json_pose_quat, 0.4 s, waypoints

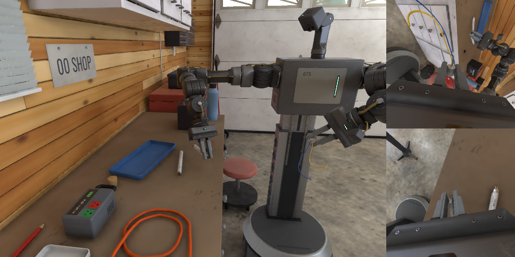R 465 -500 64, 43 26 -86, 51 -86 0, 14. L 575 -156 197, -39 -66 -64, -33 -55 77, 18. Camera 1323 -445 492, -93 -12 -34, -13 99 0
{"right": {"position": [0.465, -0.500, 0.064], "rotation": [0.069, -0.931, -0.257, -0.251], "gripper": 0.014}, "left": {"position": [0.575, -0.156, 0.197], "rotation": [0.408, 0.874, -0.240, -0.113], "gripper": 0.018}}

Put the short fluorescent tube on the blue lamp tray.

{"right": {"position": [0.459, -0.448, 0.134], "rotation": [0.089, -0.888, -0.363, -0.269], "gripper": 0.000}, "left": {"position": [0.575, -0.155, 0.198], "rotation": [0.408, 0.875, -0.236, -0.108], "gripper": 0.000}}
